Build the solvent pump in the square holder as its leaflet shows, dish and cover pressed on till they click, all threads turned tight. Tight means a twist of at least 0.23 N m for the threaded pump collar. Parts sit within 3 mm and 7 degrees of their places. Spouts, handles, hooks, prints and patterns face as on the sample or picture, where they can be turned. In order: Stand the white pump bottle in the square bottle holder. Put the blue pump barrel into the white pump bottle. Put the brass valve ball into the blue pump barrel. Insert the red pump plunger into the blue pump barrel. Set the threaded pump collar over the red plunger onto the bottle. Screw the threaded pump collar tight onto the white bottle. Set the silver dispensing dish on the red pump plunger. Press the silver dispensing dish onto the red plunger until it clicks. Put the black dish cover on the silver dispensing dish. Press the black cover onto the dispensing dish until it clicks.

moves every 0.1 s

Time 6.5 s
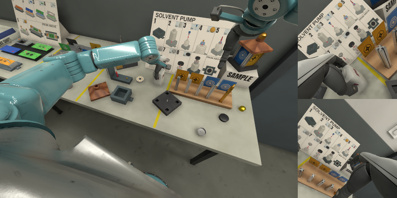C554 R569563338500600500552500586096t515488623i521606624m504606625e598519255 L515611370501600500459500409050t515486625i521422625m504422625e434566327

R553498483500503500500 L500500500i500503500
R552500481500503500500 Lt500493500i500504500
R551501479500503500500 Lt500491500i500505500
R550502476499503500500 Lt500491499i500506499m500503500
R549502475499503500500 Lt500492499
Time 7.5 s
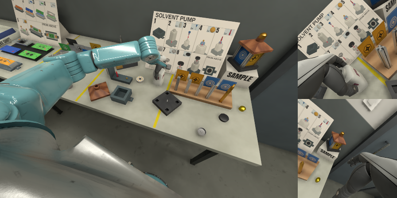C554 R622565310500600500560500580096t515488623i521606624m504606625e623525219 L515611370501600500459500409050t516487624i521422626m504422626e434566327

R539509463500503500500
R537511461
R535512460500502500500
R530515460
R524518464499502500500
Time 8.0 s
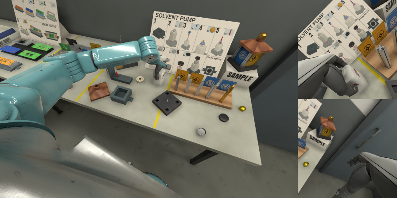C554 R641572289500600501563500578096t515488623i521606624m504606625e627531197 L515611370501600500459500409050t515487625i521422626m504422626e434566327

R515517475
R507514487 L500499500
R502509496 L500495500
L500488500
L502477501
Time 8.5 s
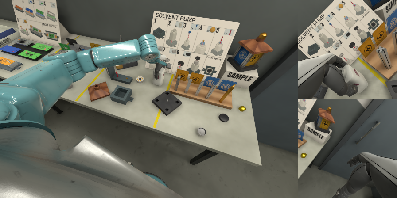C554 R645578282500600500563500577096t515488623i521606624m504606625e627534190 L515609369501600500459500409050t515487625i521422626m504422626e434565327

L505466501
L511459501
L518455502
L525456503e528478509
L529460503
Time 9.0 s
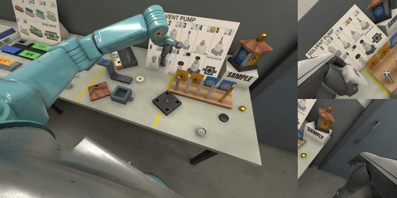C554 R645578282500600500564500577096t515488623i521606624m504606625e627534190 L522588370501600500459500409050t515487625i521422626m504422626e442556331

L532467503
L533477503
L524491503501500500500
L513502502
L505505501
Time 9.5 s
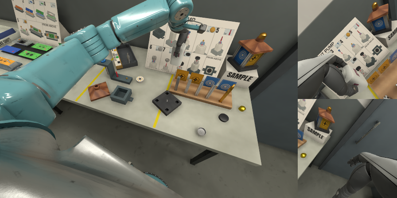C554 R645578282500600500564501577096t515488623i521606624m504606625e627534190 L536578372500600500459500409050t515487625i521422626m504422626e457550332

hold
hold
hold
hold
Re500495500 L500500500
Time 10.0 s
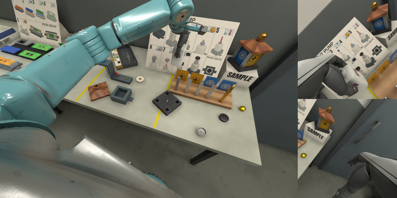C554 R645578282500600500564501577096t515488623i521606624m504606625e627534190 L536579372501600500459501409050t515487625i521422626m504422626e457551332

R500501500e499494499 Le500496499
Re499494499 L500500500e499494497
Re499493499 Le499493496
Re499491499 Le499494496
Re498489499 Le500493495
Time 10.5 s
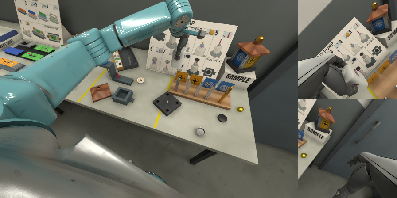C554 R646582284500600500564501577096t515488623i521606624m504606625e627534192 L537584373501600500459501409050t515487625i521422626m504422626e458553332

R500501500e498488499 L500502500e500491495
Re498487500 Le500489494
Re498486500 Le500489493
Re498484501 Le500488493
Re498484501 Le500488493
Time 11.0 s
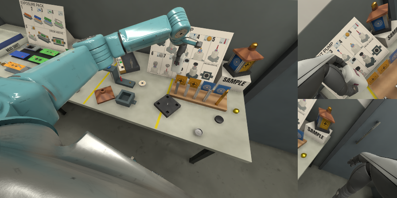C554 R648592287500600500563501577096t515488623i521606624m504606625e628537195 L539594377500600500459501409050t515487625i521422626m504422626e459557332

Re498484501 Le501487493
Re498484502 Le501487492
Re498484502 Le502486492
Re498484503 L500500500e502486492
Re498484503 Le502486492
